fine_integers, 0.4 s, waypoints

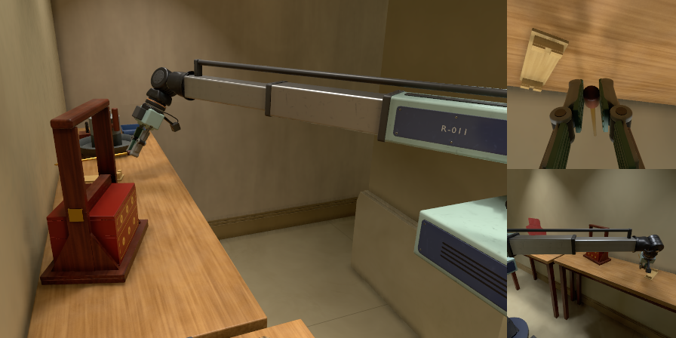R 848 658 101, -12 50 -85, -96 -29 -4, 15. Camera -361 736 440, 88 -34 -32, -36 -93 1
84823,65751,10148,-22037,16116,5831,1450

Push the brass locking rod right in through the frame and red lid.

81407,65803,12147,-26035,10284,6820,0
